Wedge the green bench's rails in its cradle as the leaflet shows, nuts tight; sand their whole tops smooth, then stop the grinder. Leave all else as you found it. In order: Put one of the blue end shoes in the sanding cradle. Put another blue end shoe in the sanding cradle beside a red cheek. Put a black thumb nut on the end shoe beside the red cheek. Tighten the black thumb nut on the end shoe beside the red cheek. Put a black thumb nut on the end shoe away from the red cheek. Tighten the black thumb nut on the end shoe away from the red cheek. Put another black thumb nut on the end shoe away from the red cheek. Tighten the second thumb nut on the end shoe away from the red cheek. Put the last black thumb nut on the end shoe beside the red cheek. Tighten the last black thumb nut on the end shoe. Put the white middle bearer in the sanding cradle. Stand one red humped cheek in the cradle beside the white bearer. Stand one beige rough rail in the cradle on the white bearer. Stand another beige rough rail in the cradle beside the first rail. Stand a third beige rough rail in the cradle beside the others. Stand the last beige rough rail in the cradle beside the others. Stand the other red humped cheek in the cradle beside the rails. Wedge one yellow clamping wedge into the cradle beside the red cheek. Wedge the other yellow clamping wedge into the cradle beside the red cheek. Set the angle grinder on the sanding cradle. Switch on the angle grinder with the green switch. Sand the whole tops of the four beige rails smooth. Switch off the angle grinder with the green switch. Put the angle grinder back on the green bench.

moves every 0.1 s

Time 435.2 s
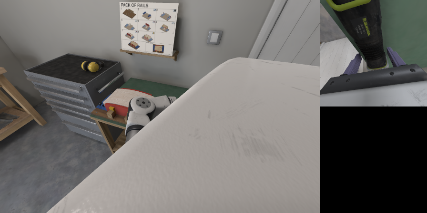C542 R571655389515591539407501536075e481578332 E448542

R502513506
R501509504
R500504502
hold
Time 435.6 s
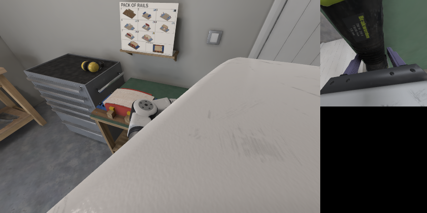C542 R572658391516591539407501536075e483580332 E448542

R500500500500501500460
R500500500500501500460
R500500500500500500460
R500500500500499500460
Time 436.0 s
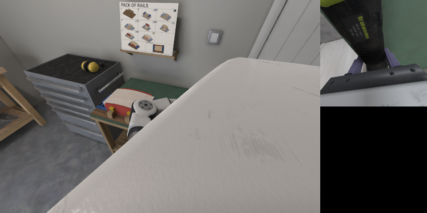C542 R572658391516591539407501536059e483580332 E448542

R500500500500500500490
R500500500500500500490
R500500500500500500490
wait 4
R500488500
R496477501
R481470507
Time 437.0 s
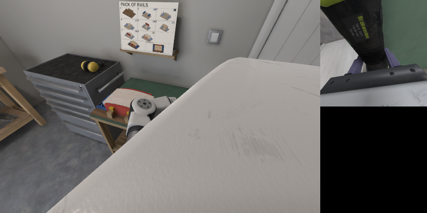C542 R570654391515591538407501536059e482579331 E448542

R463466511
R452473514
R450479516
R449484516
